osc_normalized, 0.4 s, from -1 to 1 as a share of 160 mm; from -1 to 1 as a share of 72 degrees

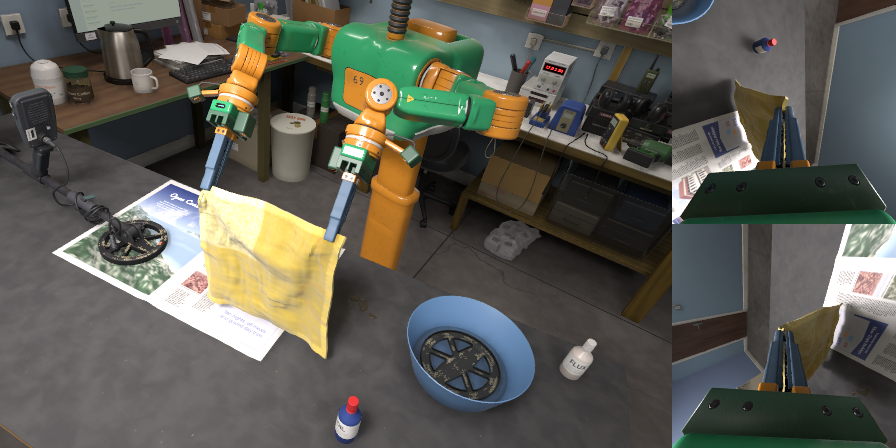R 572 40 292, 62 32 -72, -68 -23 -69, 2. L 494 265 288, 60 24 -76, 72 25 65, 2. Camera 898 605 721, -61 -50 -61, -70 71 11

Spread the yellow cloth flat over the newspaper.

[-0.297, 0.287, -0.245, -0.029, 0.063, 0.001, 1.00, -0.303, 0.273, -0.246, -0.014, 0.046, 0.005, 1.00]
